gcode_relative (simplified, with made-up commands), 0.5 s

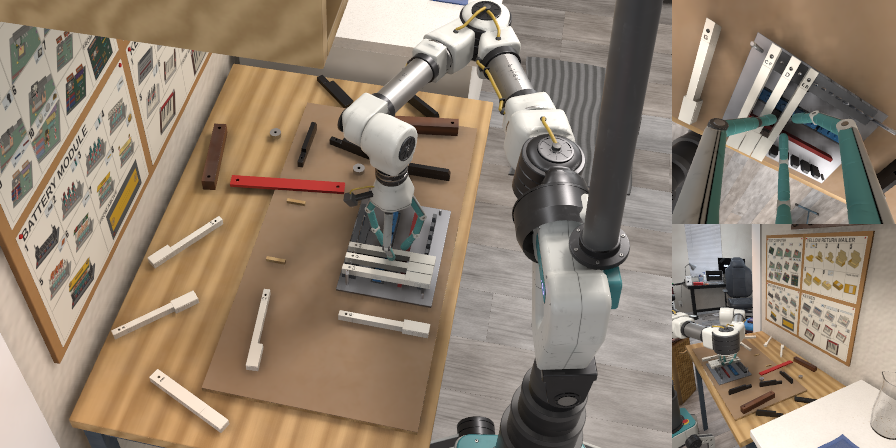R 303 -269 53, -5 4 -100, -20 -98 -2, 28, tips 0 -20 199, 18 10 199, -18 10 200. Base. Camera 367 888 1513, 3 -64 -77, -100 -3 -1

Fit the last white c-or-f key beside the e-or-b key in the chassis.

G91 G1 X17.4 Y12.5 Z28.0 A-0.6 B0.1 C-5.7 S28.0
M100 (index) -0.5 -0.3 -0.2
M100 (middle) 0.5 0.7 -0.2
